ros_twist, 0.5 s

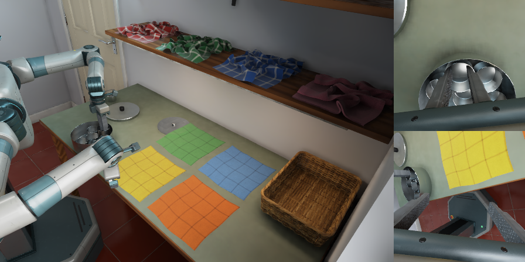R 359 -444 948, 11 60 -79, -16 -78 -61, 128. L 433 -20 831, 0 0 -100, 14 -99 0, 32. Base. Camera 229 -1222 1647, 44 68 -58, 85 -52 4

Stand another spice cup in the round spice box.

right_twist: {linear: {x: 0.000, y: 0.000, z: 0.000}, angular: {x: 0.00, y: 0.00, z: 0.00}}
right_gripper: {position: 0.128}
left_twist: {linear: {x: 0.001, y: 0.000, z: -0.026}, angular: {x: 0.00, y: 0.00, z: 0.00}}
left_gripper: {position: 0.040}
cmd_vel: {linear: {x: 0.000, y: 0.000}, angular: {z: 0.000}}
